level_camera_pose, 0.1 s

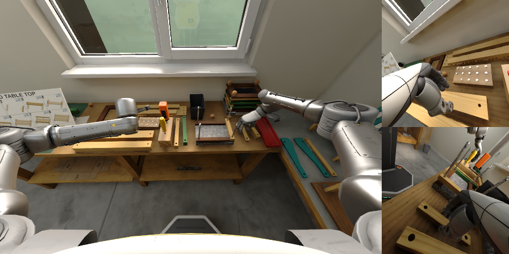R 349 648 533, 0 100 0, -99 0 -11, 18, tips 16 32 134, 24 67 135, 7 67 135, -11 66 131. L -317 546 489, 0 100 0, 63 0 -77, 35, tips 14 -25 134, 25 -76 135, 7 -76 135, -11 -77 132. Base. Head 0 49. Camera 668, 0 75 66, 100 0 0
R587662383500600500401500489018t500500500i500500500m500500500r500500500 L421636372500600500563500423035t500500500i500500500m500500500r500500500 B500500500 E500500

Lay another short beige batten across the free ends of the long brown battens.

R587653383500600500401500489004t502526490i499485495m500493497r500496499 Lr499499500
